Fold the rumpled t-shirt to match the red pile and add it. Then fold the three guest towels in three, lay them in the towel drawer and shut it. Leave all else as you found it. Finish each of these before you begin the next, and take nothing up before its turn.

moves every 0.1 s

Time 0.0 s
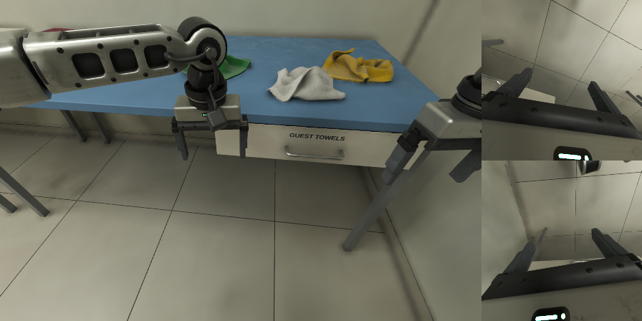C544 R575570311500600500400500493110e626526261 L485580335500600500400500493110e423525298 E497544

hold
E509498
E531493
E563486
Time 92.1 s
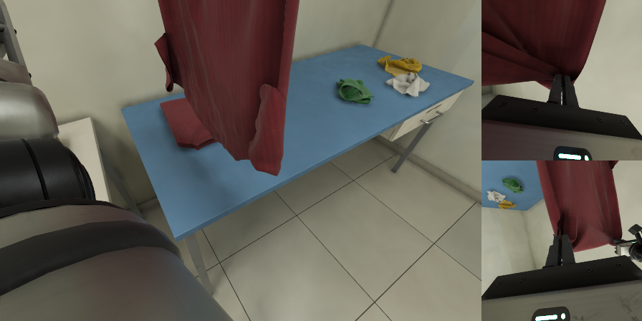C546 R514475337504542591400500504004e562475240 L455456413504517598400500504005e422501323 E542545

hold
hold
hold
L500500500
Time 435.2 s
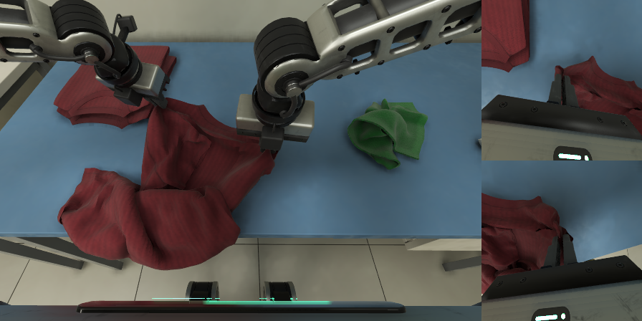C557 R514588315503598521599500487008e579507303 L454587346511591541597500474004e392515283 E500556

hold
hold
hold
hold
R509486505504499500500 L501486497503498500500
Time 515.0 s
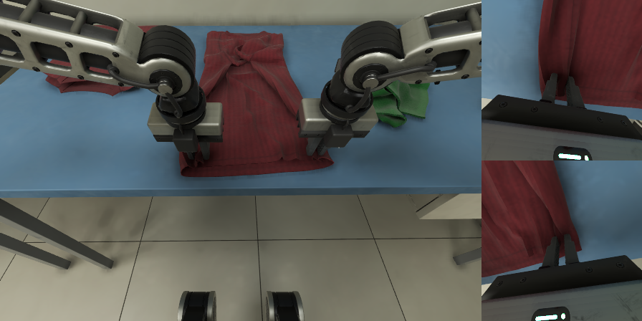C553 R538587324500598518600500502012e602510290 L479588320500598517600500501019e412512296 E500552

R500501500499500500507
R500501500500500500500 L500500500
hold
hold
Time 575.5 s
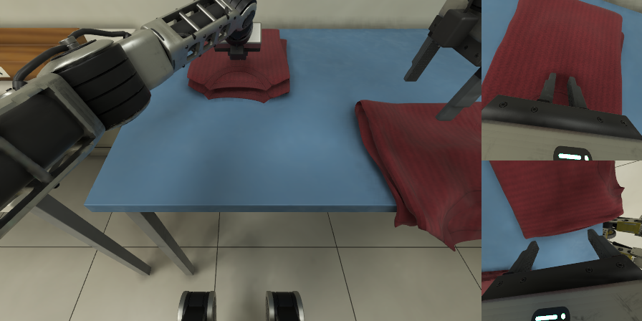C553 R577557328500600500502500400096e619528275 L496577403499574567600500501024e460538304 E500552

hold
hold
L500502500
L500504500
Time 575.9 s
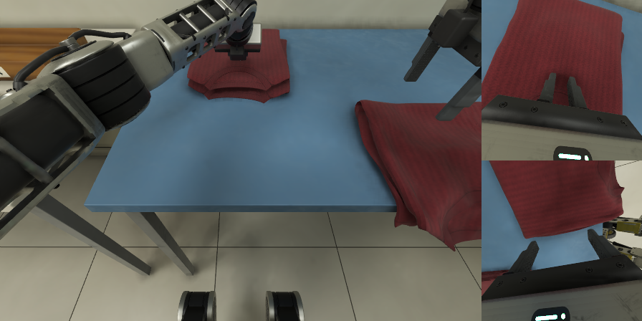C553 R577557328500600500502500400096e619528275 L496578403499574567600500502024e460538305 E500552

hold
hold
L500502500
L500503500
L500502497
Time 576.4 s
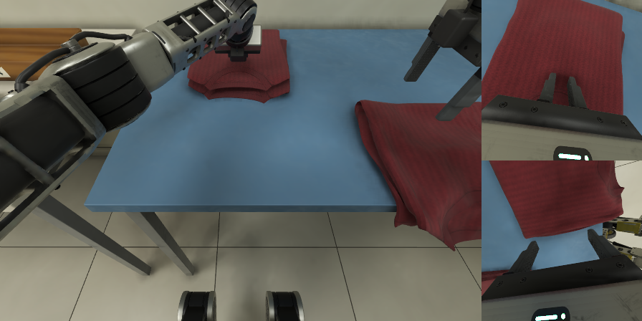C553 R577557328500600500502500400096e619528275 L496578403499574567600500501024e460538305 E500552

L500502494
L500502492
L500502491
L500501491
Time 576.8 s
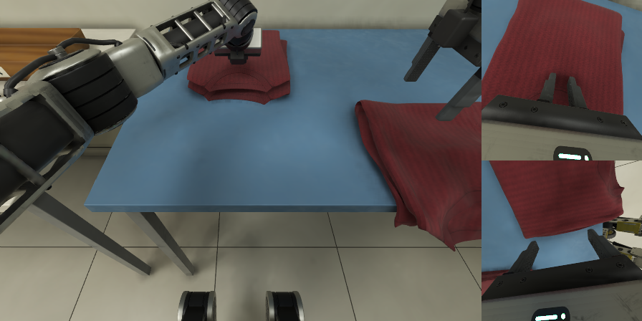C553 R577557328500600500502500400096e619528275 L496578400499573568600500502024e454540305 E500552

L499502492
L500501495
L500502497
hold
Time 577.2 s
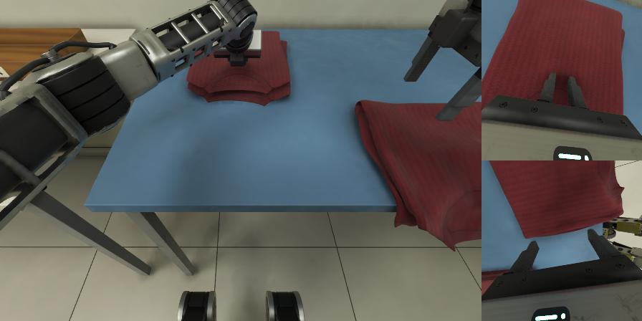C553 R577557328500600500502500400096e619528275 L496578398499574568600500502024e451541305 E500552

hold
R501512498e503499494 L498493497
R503524496e506501489 L496485495
R504528495e507504488 L495479496
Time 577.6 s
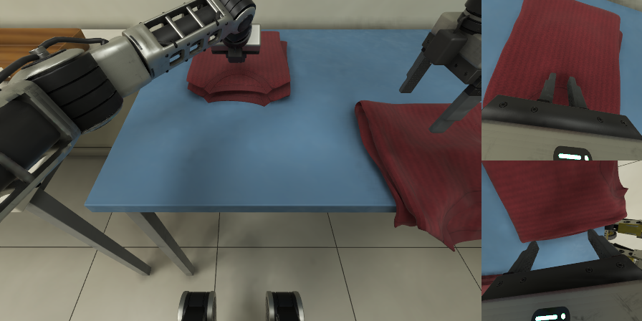C553 R578564327500600500502500400096e621528273 L495574397499574567600500502024e449540305 E500552

R504527495 L493481495499500500503
R503520497 L481484490499501500500
R501513499 L469489485498501500503
R500510499 L462492483497501500500
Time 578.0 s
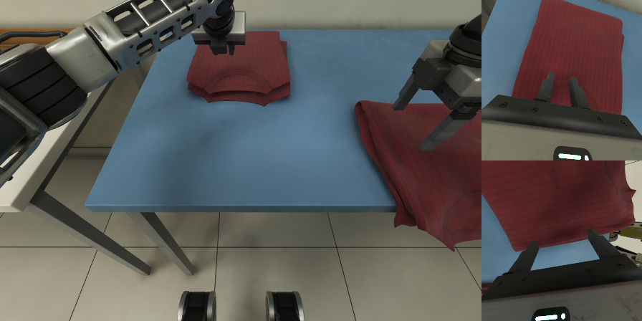C553 R579572326500600500502500400096e623531270 L485568391500576566600500500030e438539305 E500552

R500510499 L462491483497502500500
R500510499 L462491483498502500500
R500510500 L462491483498502500505
R501510500 L462491482497502501500e463496487
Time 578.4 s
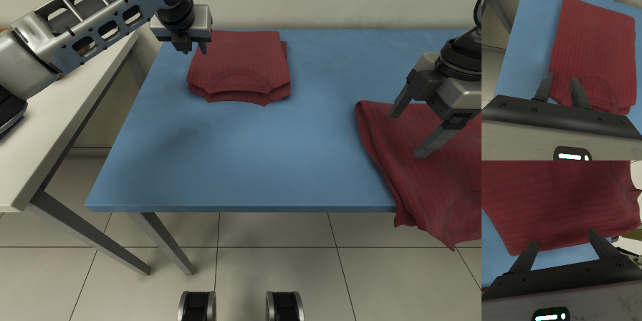C553 R579577326500600500502500400096e623532269 L469564383502577563600500497035e420540301 E500552

R501510500 L462491482497501501503e465493486
R500510499 L462491483497501500500e467496484
R500510499 L462491483497502500503
R500510500 L462491483497502500500
